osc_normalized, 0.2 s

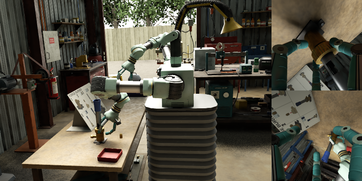R 412 -249 326, 52 17 -84, -62 75 -23, 81, tips 0 -49 147, 42 24 147, -42 24 147. L 481 43 68, 55 13 -82, 19 94 28, 56, tips 0 40 146, 25 -15 145, -32 -21 146. Base. Camera 22 1475 653, 16 -96 -22, -99 -15 -5

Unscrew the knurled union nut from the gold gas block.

[0.001, -0.002, -0.001, 0.000, 0.000, 0.000, -0.15, 0.000, 0.000, 0.000, 0.000, 0.000, 0.000, 0.000, 0.000, 0.000, 0.020, -0.031, -0.002, -0.007, -0.004, 0.460, 0.27, 0.000, -0.011, -0.002, -0.014, 0.009, -0.003, 0.011, 0.009, -0.007, 0.000, 0.000, 0.000]
